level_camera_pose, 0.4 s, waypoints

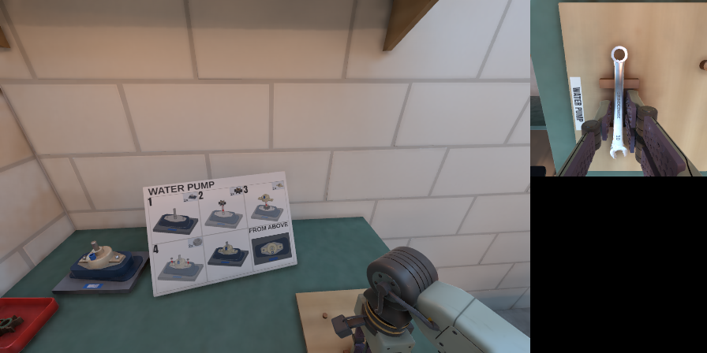R 204 511 204, 1 100 0, -6 0 100, 17. Base. Camera 544, 0 44 90, 100 0 0
R551628301501600500494500600017 B500500500

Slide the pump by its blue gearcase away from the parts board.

R551627301502600500494500600026
